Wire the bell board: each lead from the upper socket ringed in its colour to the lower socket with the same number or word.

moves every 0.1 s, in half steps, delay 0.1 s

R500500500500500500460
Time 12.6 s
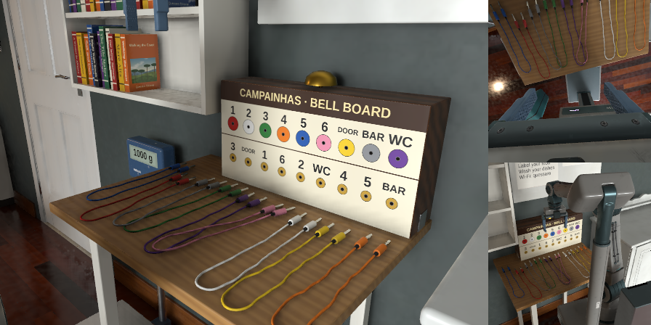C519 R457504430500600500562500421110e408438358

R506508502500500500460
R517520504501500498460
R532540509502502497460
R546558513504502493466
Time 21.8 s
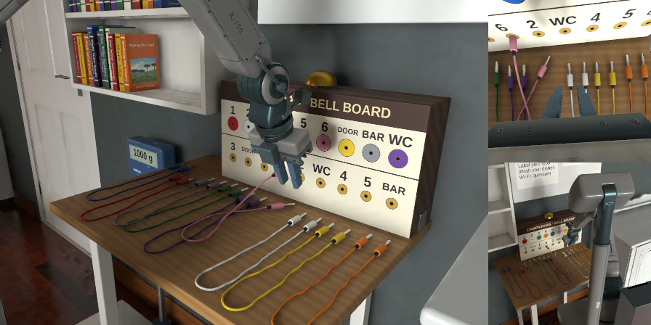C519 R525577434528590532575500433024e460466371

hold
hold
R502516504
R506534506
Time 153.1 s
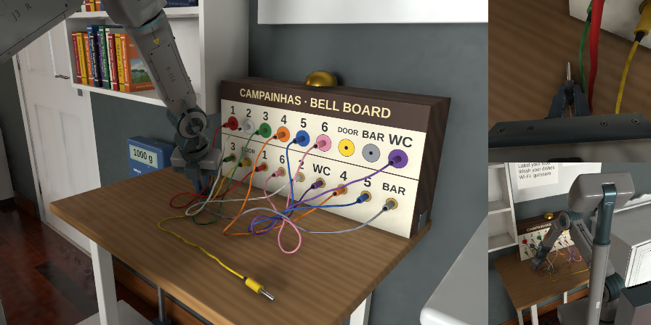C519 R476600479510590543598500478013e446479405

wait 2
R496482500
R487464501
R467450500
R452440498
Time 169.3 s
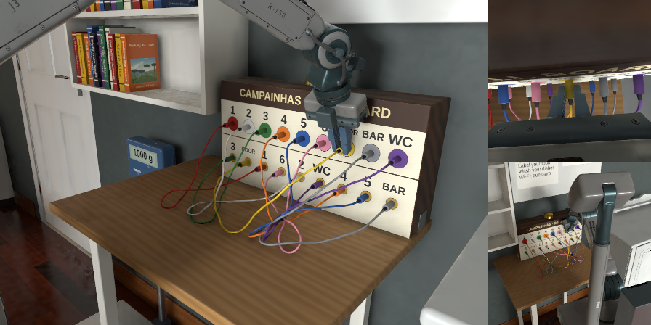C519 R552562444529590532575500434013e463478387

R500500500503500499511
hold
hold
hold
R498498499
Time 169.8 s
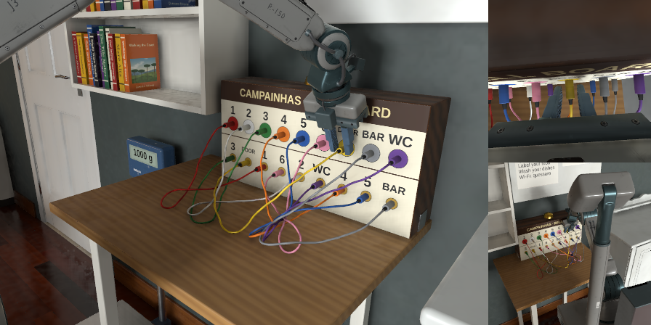C519 R552562444529590533575500434024e463478386

R496486495
R490470489
R478452474
R467444462
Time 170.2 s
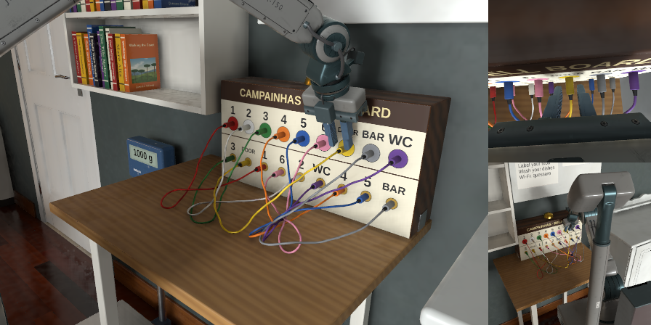C519 R550558442529590533575500434024e462475385

R456442450
R448446443499500502540
R445448438499500502540
R445452438499500502538
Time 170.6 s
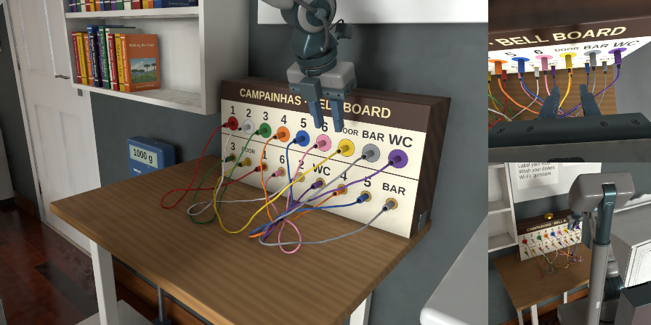C519 R539544429529590533575500434062e449458374

R448456440
R455460448
R465470461
R478482474
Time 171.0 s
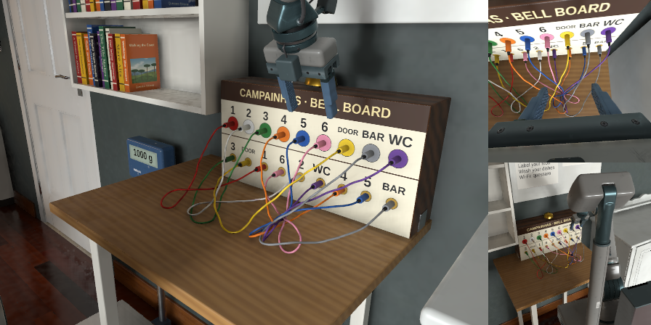C519 R529536419529590533575501434070e441450367

R490492489
hold
R500500500
hold
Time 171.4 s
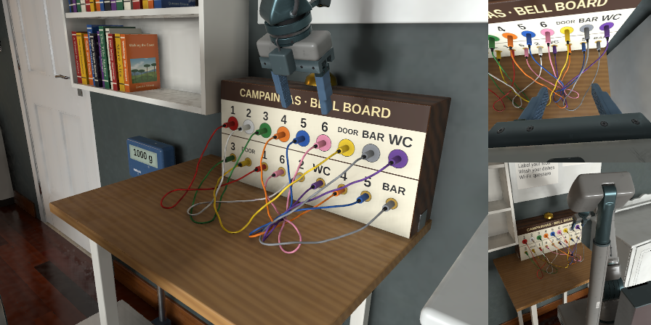C519 R527535417528590533575501434070e438447364

hold
hold
hold
hold
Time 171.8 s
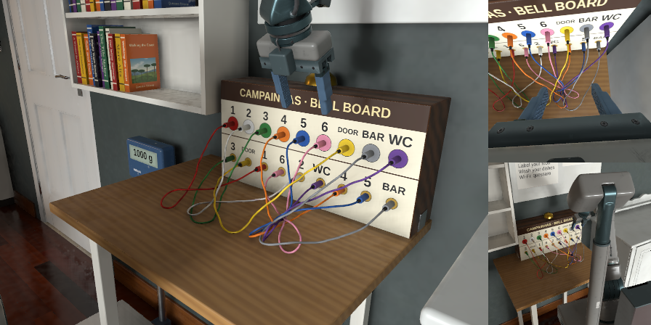C519 R527535417528590533575501434070e438448365

hold
hold
hold
hold
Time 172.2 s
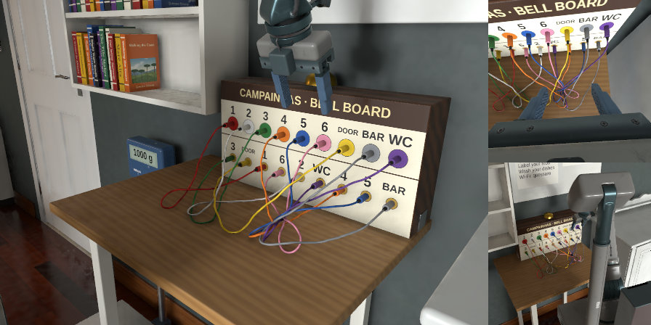C519 R527535417528590533575501434070e438448365

done
